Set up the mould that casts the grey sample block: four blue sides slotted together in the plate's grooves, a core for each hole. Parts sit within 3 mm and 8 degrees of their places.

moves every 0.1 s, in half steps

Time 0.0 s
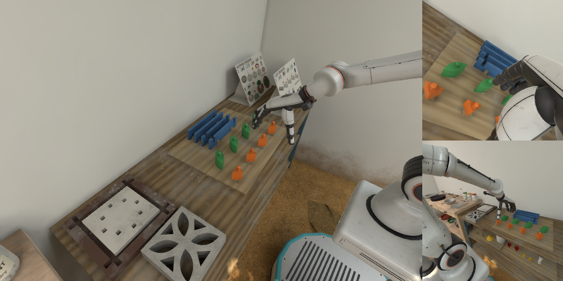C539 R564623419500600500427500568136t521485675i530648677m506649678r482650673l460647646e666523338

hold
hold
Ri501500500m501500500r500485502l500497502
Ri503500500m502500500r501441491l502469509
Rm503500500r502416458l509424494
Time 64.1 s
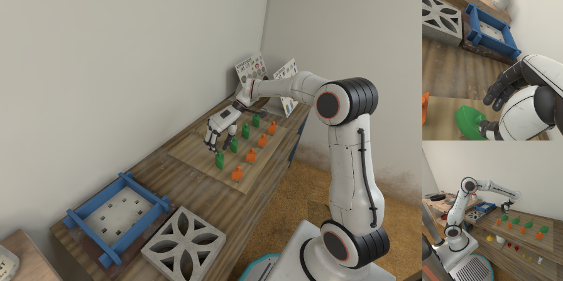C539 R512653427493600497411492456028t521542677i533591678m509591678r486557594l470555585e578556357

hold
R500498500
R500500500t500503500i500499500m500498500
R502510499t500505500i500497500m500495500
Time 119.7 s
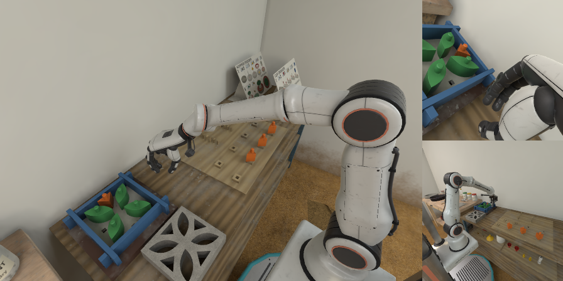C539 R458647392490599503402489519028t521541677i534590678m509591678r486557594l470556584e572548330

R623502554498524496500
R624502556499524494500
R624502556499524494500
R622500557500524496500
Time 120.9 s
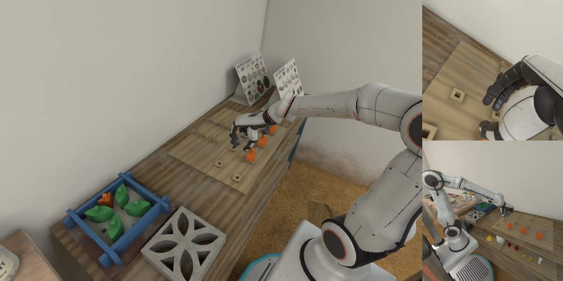C539 R538648428493600505426492567028t521541677i534590678m509591678r486557594l470556584e594543314

R594516543500510496500
R564526530
R536524517
R514514507
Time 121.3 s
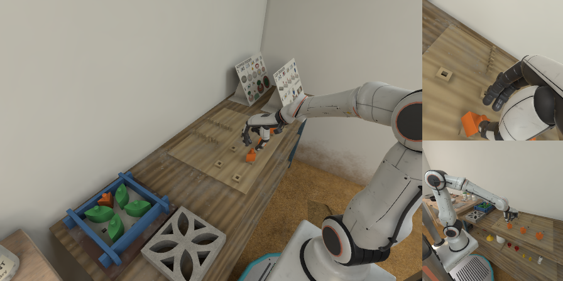C539 R551652434494600505428492569028t521541677i534590678m509591678r486557594l470556584e594544319

R503502501
hold
hold
R502512499t500506500i500494500m500494500
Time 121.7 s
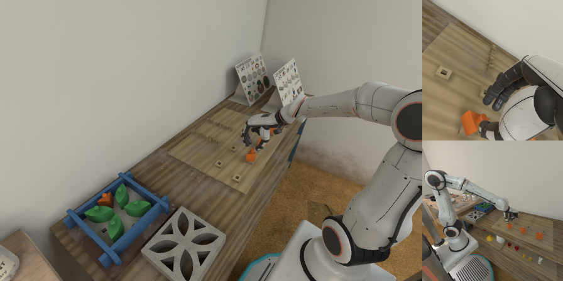C539 R551652434495600505428493569028t521542677i534590678m509591678r486557594l470556584e593544319

R502524499
R500530500i499494500m500494500
R500526500t500505500i499494500m500494500
R502516499t500505500i500494500m500494500
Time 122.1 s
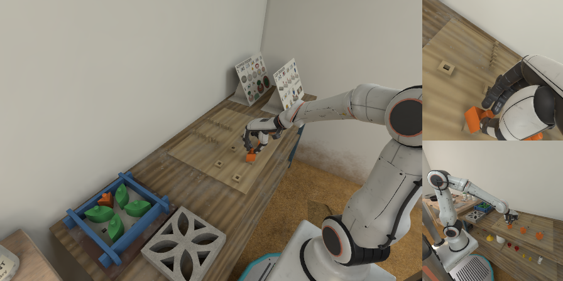C539 R551659434495600505428493569012t521549677i533582679m509582678r486557594l470556584e593544322

Rt500505500i500494500m500494500
Rt500502500i500494500m500494500
Rt500502499i500498499m499498499
R500500500499500498500t501507498i499497498m499497498r500500498l500500499
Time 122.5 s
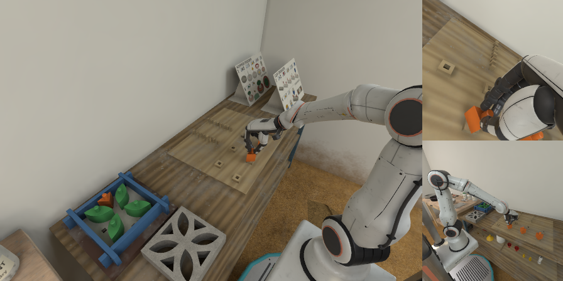C539 R551659434495600505428493569008t521549677i534578679m509578679r486557594l470556584e593544323

Rt501513496i499496498m499496497r500500496l501500496
Rt501515496i498494498m500495497r500500496
Rt501513496r500500496l501501496
Ri498493497m500494497r500500496l501501496
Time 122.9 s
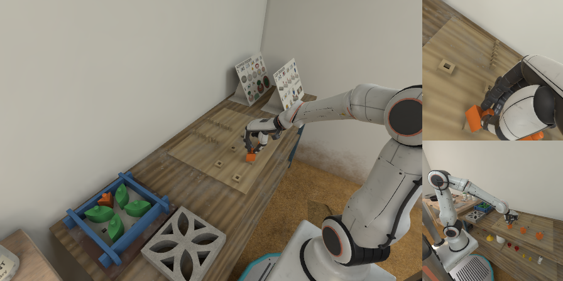C539 R551659434496600505428494569005t521552677i533579678m509579678r486557589l470556580e593544323

R499494498r500500496
R499472498r500501496l500501497
R499446498i499493498r500501496l500501497
R490420492500496500500
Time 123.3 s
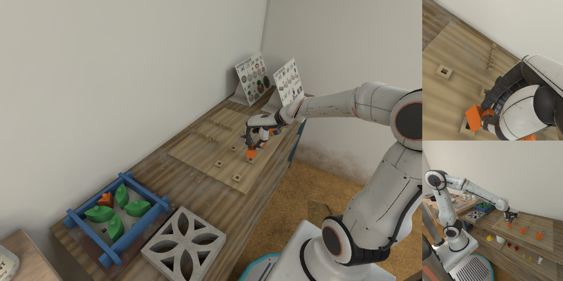C539 R551651433496600505428493569005t521552676i534578678m509579678r486557584l470558576e593544319

R475406483500492500500r500501496l500501497
R447416465500482500500
R420438448497472499500
R403468436497466499500r499502498l500501499
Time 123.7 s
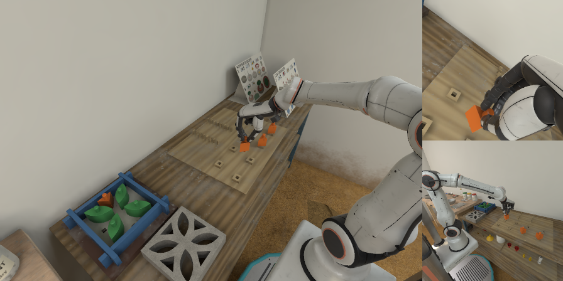C539 R537635425496600505418494557005t521552676i534578678m509579678r486558581l469559573e595544311

R394488431498462501500
R394498430498462501500
R394498431496462502500r500502499
R392500430496462502500
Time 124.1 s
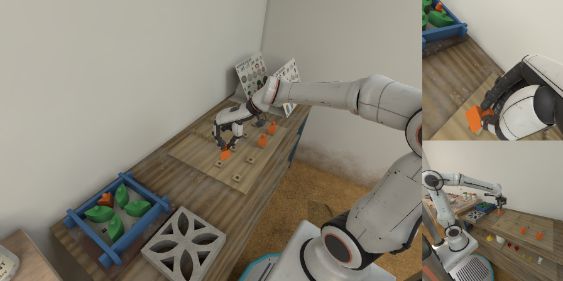C539 R513634410497600503405496532005t521552676i534578678m509579678r486561580l469559572e595543313

R394500431497464503500
R394500430497462503500
R394498431497462503500
R394500431498462505500
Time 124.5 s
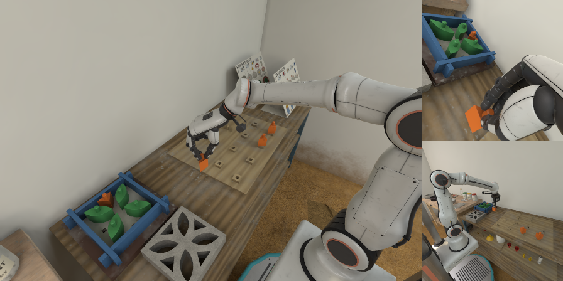C539 R490634395496600501400496504005t521552676i534578678m509579678r486561579l469559572e590544320

R394500430496462506500
R394500430497462503500
R394498431498464505500
R394498431498464505500
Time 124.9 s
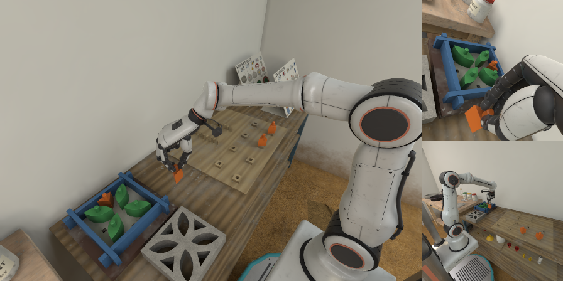C539 R466634380495600499403495476005t521552676i534578678m509579678r486561579l469559572e579546328

R394498430496462506500
R394500431498462505500
R394500431498464505500
R394500430496464506500
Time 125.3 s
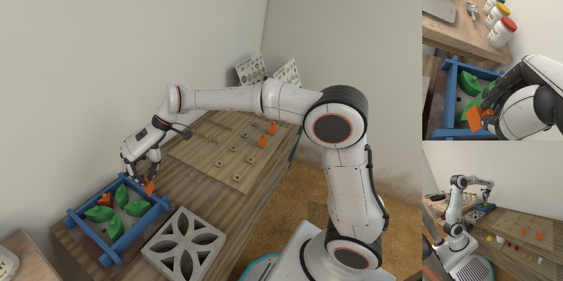C539 R445634367495600497412495452005t521552676i534578678m509579678r486561579l469559572e561552335

R394500431496464506500
R396498431498466505500
R396500431498470505500
R401504435498482505500
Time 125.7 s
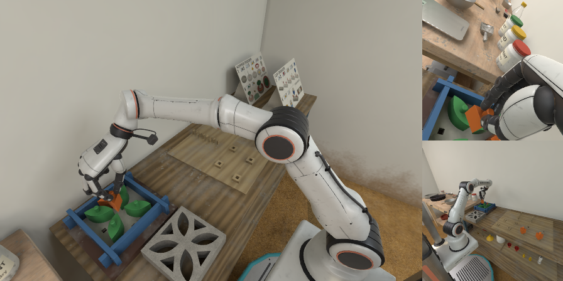C539 R419634350495600495428493431005t521552676i534578678m509579678r486561579l469559572e540566339

R413510443498492505500
R439518457
R462526475
R484516490500500504500
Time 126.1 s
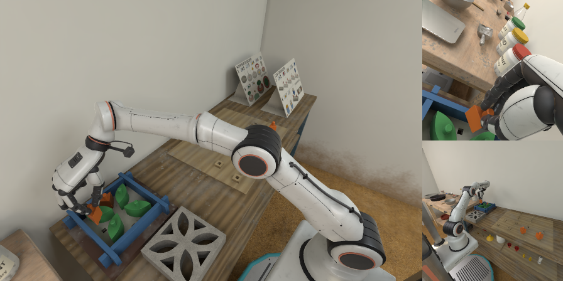C539 R406639342494600495430492429005t521552676i534578678m509579678r486561579l469559572e528578338

R497504497
hold
hold
R502518504499502498500
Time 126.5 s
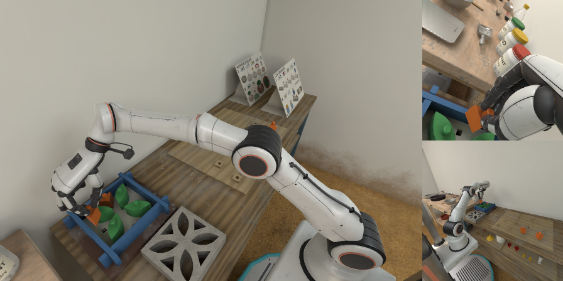C539 R406640342493600495430491429005t521552676i534578678m509579678r486561579l469559572e528578338

R502538504498504495500
R501552502498504495500
R503552501
R504548500
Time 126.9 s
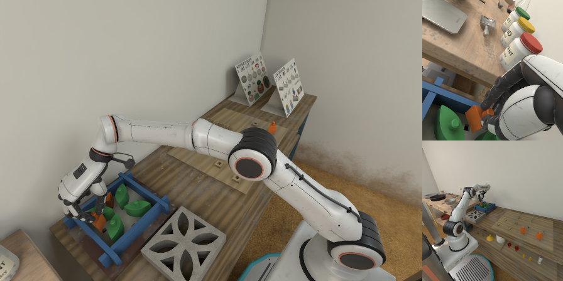C539 R406651342496600493428493431005t521552676i534578678m509579678r486561579l469559572e526580338

R503544501
R503536501i498492497m500495498
R502526499
R504512498
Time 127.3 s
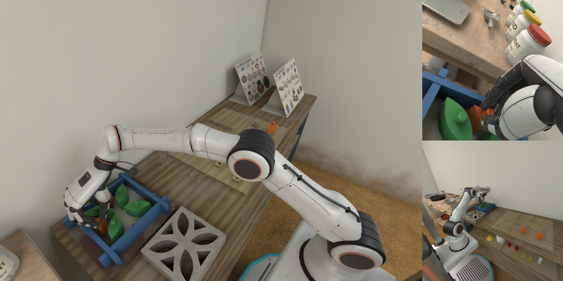C539 R406659342496600493428493431005t521552676i534578678m509578678r486561579l469559572e525581339

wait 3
Rt500506498i499496499m500497499
Rt499500500i500499500m500499500
Rt500499500i500501500m500501500
Rt500499500i500502500m500502500
Rt500498500i500503500m500503500
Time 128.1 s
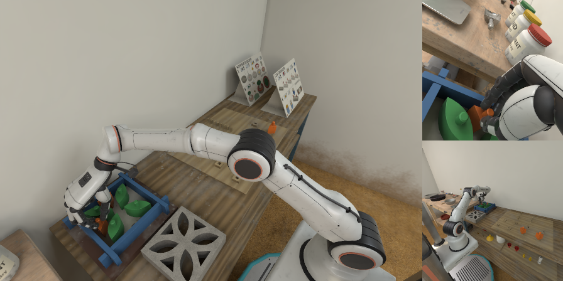C539 R406659342496600494428493431009t521550677i534580678m510580678r486561579l469559572e526581339

Rt500497500i500503500m500504500
Rt500491500i500510500m500510500r500498505l501497503
Rt500488500i500510500m500510500l500498504
Rt500488500r500497510l501497508
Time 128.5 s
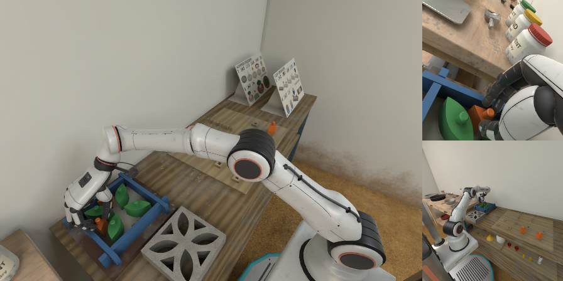C539 R406659342496600494428493431028t521540677i534590678m510590678r486559584l469557576e525581339

Rt500498500r500499506l500500505
R503496501t500503500r500500505l501499503
Rm499500500r500500503l501500502
R503482501r500500503l501500502
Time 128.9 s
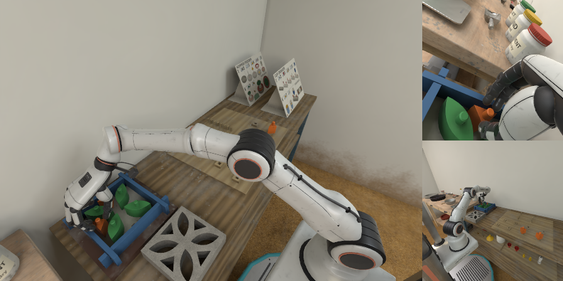C539 R406659342496600494428493431029t521541677i534591678m509591678r486558591l470556581e526581339

R505458502r500500503l500500502
R524444515r500499502l500500503
R558448542502502499500r500499502
R586464564502506499500
